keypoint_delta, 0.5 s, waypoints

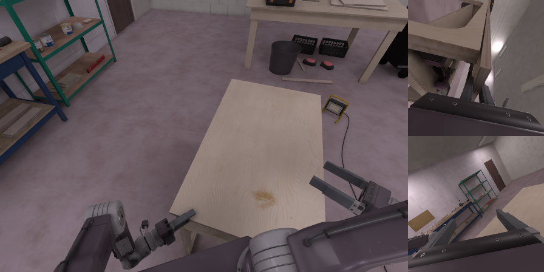R 322 494 316, -70 7 71, 68 35 64, 110. L -48 834 345, 83 0 56, 0 -100 0, 17. Camera 1583, 0 74 68, 100 0 0

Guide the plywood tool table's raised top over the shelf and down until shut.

R500500499 L499503499499460503499540503
